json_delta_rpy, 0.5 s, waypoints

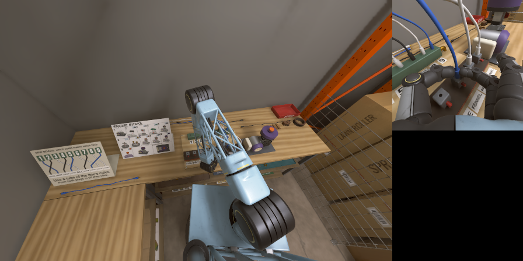R 564 -21 89, 74 -61 -28, -65 -75 -10, 6, tips 0 -18 157, 30 95 177, 0 12 159, -30 94 176. Base. Head 3 53. Camera 13 207 1005, 60 3 -80, 5 -100 0

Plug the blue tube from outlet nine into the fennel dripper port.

{"arm": {"position": {"x": 0.1, "y": 0.4, "z": 1.2}, "grip": 0.06, "thumb": {"thumb_x": 0.0, "thumb_y": -2.4, "thumb_z": -0.6}, "middle": {"middle_x": 0.0, "middle_y": 1.6, "middle_z": 0.0}, "ring": {"ring_x": 0.0, "ring_y": -0.2, "ring_z": 0.1}}}
